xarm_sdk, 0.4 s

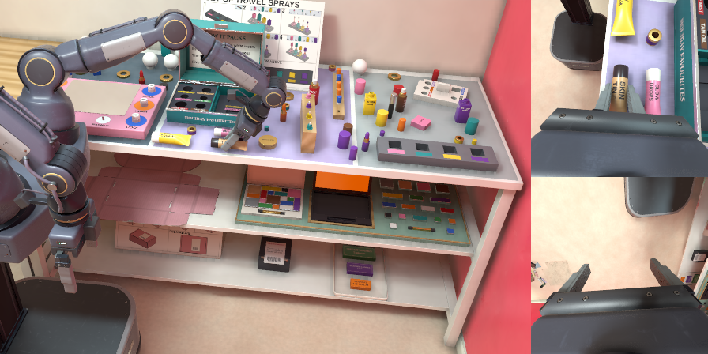R 311 -310 927, 0 0 -100, 0 100 0, 110. L 505 332 797, -58 0 -82, 1 100 0, 27. Base. Camera 693 -1064 1749, -4 79 -61, 100 8 5
right.set_servo_cartesian([310.8, -309.7, 927.1, -180.0, -0.1, -180.0])
right.set_gripper_position(850)
left.set_servo_cartesian([504.6, 331.9, 796.7, -179.9, -35.4, 179.4])
left.set_gripper_position(209)
base.move(0.0, 0.0, 0.0)

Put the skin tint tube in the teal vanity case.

right.set_servo_cartesian([310.7, -309.8, 926.9, -180.0, -0.1, -180.0])
left.set_servo_cartesian([500.9, 340.6, 824.0, -180.2, -31.8, 181.1])
left.set_gripper_position(188)
